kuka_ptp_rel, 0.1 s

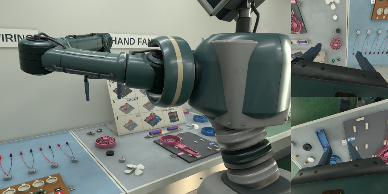R joints 102 49 -122 131 -100 67 -112, 323 -178 66, 0 1 -100, -25 97 1, 50. L joints 113 73 -100 117 101 -98 43, 380 330 233, 1 0 -100, 1 100 0, 110. Torso joints 383. Base. Camera -486 440 417, 93 -30 -21, -31 -95 1

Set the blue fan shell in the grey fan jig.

R: PTP_REL {A1 0.21, A2 2.43, A3 -0.70, A4 -0.69, A5 -0.11, A6 -0.09, A7 -3.05}
L: PTP_REL {A1 0.04, A2 -0.04, A3 0.04, A4 -0.03, A5 0.05, A6 -0.07, A7 0.01}
